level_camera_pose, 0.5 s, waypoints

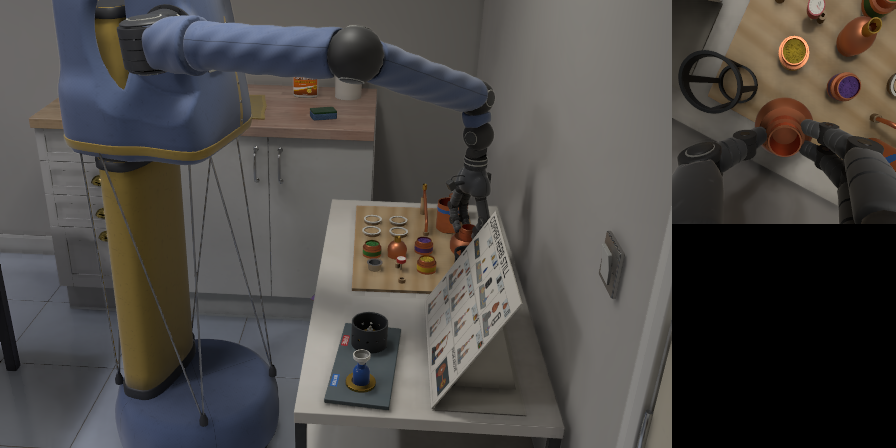R 371 881 1815, 0 100 0, -42 0 91, 42, tips 0 -33 176, 15 31 178, -15 31 178. Base. Camera 994, 1 43 90, 100 -2 0
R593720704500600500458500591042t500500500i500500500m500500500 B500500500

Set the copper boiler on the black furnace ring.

R588685698500600500459500591027t500525492i500481495m500482495
